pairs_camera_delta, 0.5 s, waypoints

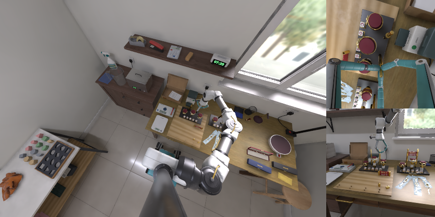R 404 1 1231, 0 42 91, 61 -72 33, 3, tips 0 -7 167, 7 4 167, -7 4 167. Base. Camera 1258, 0 -42 -91

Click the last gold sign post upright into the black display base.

position x=-1 y=+11 z=+22 rotation rx=-0.5 ry=-0.1 rz=+0.0 grip=-3 thumb thumb_x=+0 thumb_y=+3 thumb_z=-1 index index_x=-4 index_y=-2 index_z=-2 middle middle_x=+4 middle_y=-2 middle_z=-2 | base forward=+0 left=+0 turn_left=+0.0
